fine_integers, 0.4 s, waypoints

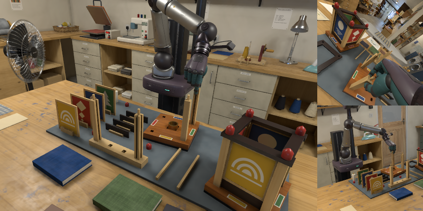R 442 360 192, 4 -1 -100, 99 13 4, 7, tips 16 30 124, 16 60 125, 7 45 63, -10 43 56, -22 42 51. Base. Camera 1188 608 493, -79 -44 -44, -50 86 5
44190,36001,19210,20447,23387,361,742,1565,3005,12401,1596,5963,12518,661,4532,6276,-1025,4276,5602,-2194,4166,5080,0,0,0

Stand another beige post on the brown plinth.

44217,36003,19824,20445,23384,365,2070,1493,1964,12424,1484,7183,12551,661,4533,6477,-1025,4176,5802,-2194,4066,5180,-22,19,0
